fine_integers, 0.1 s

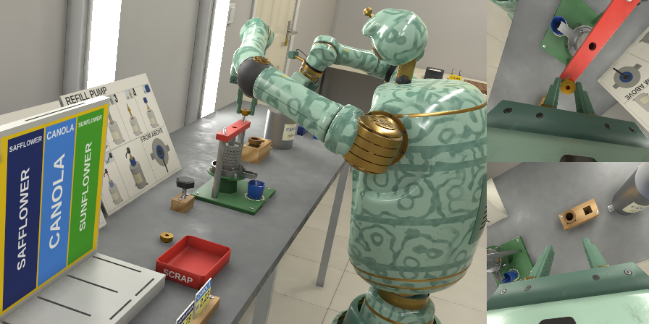R 515 -288 213, 42 -2 -91, -5 -100 0, 56. L 544 -55 227, -1 0 -100, 87 49 -1, 27. Base. Camera -173 1468 639, 40 -86 -32, -88 -46 15
51536,-28801,21272,30537,-748,6774,5593,54358,-5484,22699,-15817,-27110,88,2714,0,0,0

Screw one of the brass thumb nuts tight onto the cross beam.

51539,-28784,21278,30534,-744,6775,5593,54302,-5430,22537,-15816,-27116,84,1724,1,-18,0
